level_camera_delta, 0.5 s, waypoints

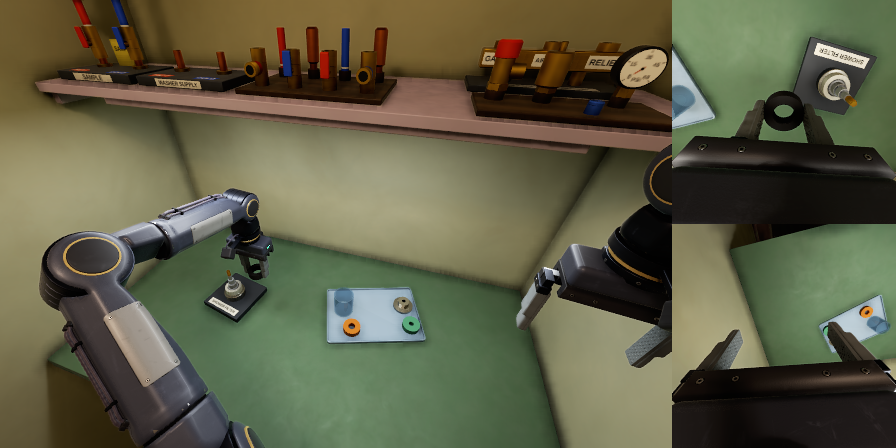R 308 326 195, 0 100 0, -91 0 41, 110. L -227 583 551, 0 100 0, -94 0 33, 48. Base. Camera 742, 0 60 80, 100 0 0

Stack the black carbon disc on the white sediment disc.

R500500500500500500500 L408502524500500501498 B500500500
